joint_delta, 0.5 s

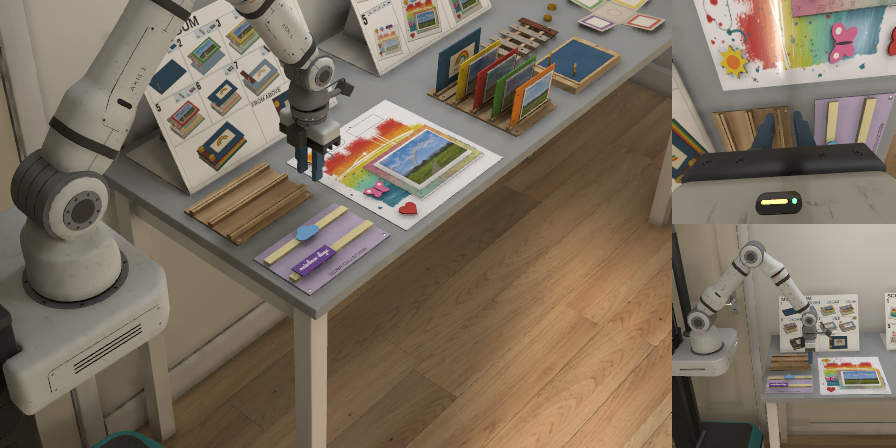R joints 1 38 110 0 33 -4, 567 -11 58, 0 0 -100, 4 -100 0, 27. Torso joints 508. Base. Camera -565 -1176 1286, 55 53 -64, 70 -71 1

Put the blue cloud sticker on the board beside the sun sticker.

R609430638498435392518 B500500500
